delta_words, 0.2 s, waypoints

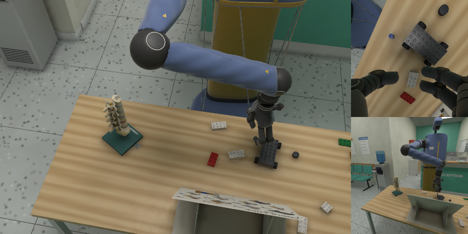R 303 1292 797, -3 100 -2, 30 -1 -96, 40, tips 0 -32 158, 15 31 161, -15 31 160. Base. Camera 1415, -1 83 56, 100 1 0

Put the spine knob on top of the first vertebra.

R right 62 down 18 near 13 cw 2 tipright 1t500500500i500500500m500500500 B500500500
